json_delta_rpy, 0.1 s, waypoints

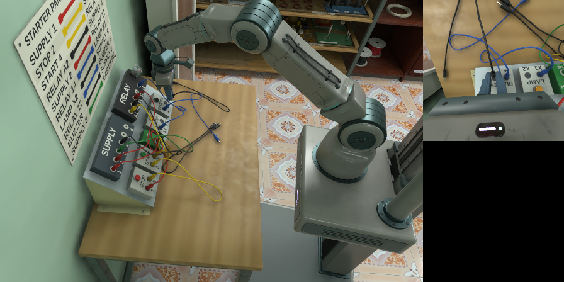R 641 -169 900, -10 -2 -99, -14 99 0, 10. Base. Camera 366 653 1692, 9 -63 -77, -98 -20 6

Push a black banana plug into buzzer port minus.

{"arm": {"position": {"x": 4.7, "y": 1.3, "z": -5.5}, "rotation": {"roll": 0.0, "pitch": -0.2, "yaw": 0.0}, "grip": 0.00}}
